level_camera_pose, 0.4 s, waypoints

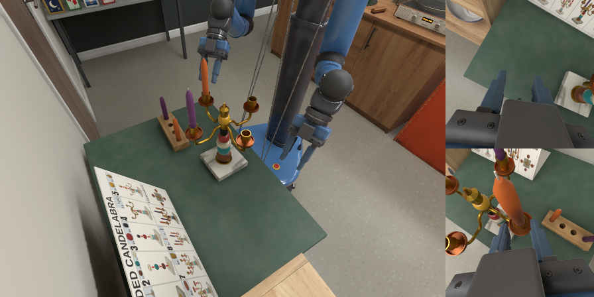R -49 465 696, -21 74 -63, -95 0 32, 34. L 198 530 397, -36 83 -41, -75 0 66, 43. Base. Camera 1519, 0 77 64, 100 0 0
R488616424479574437405500532034 L550633349464583459425500566043 B500500500

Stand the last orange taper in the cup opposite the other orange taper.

R462626445479574436405500531034 L533617384458576450423500564043
